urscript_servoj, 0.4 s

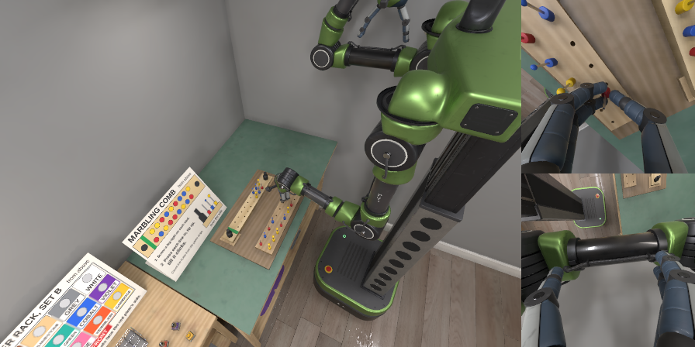R joints 0 78 130 0 112 0, 260 -219 1525, 0 0 -100, 100 0 0, 126, tips 0 -75 146, 12 74 147, -12 74 147. L joints -5 -9 106 22 -63 145, 461 154 871, 0 0 -100, 81 -59 0, 1, tips 0 10 145, 12 -10 147, -12 -7 147. Torso joints 726. Base. Camera 77 759 1898, 42 -50 -76, -83 -55 -9
servoj([-0.0064, 1.3671, 2.2647, -0.0037, 1.9532, 0.0043]) # right
rq_move(0) # right
set_thumb([0.000, -0.075, 0.146]) # right
set_index([0.012, 0.074, 0.147]) # right
set_middle([-0.012, 0.074, 0.147]) # right
servoj([-0.0824, -0.1590, 1.8493, 0.3812, -1.0957, 2.5222]) # left
rq_move(252) # left
set_thumb([0.000, 0.010, 0.145]) # left
set_index([0.012, -0.010, 0.147]) # left
set_middle([-0.012, -0.007, 0.147]) # left
set_torso([0.726])
set_base([0.000, 0.000, 0.0000])

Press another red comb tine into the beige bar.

servoj([-0.0069, 1.3655, 2.2626, -0.0039, 1.9565, 0.0046]) # right
servoj([0.0103, 0.0361, 1.7861, 0.4452, -1.2779, 2.4282]) # left
rq_move(255) # left
set_thumb([0.000, 0.007, 0.144]) # left
set_index([0.012, -0.006, 0.146]) # left
set_middle([-0.012, -0.005, 0.146]) # left
set_base([0.000, 0.000, 0.0002])
